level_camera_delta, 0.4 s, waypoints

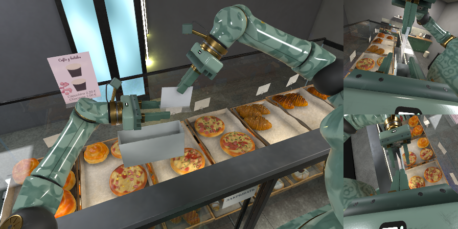R 19 319 511, -61 77 -18, -24 3 97, 0. L -33 383 496, 96 14 24, 25 -2 -97, 44. Camera 537, -2 63 78, 100 3 0

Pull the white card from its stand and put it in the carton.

R502472461496492499500 L500501500500500500490
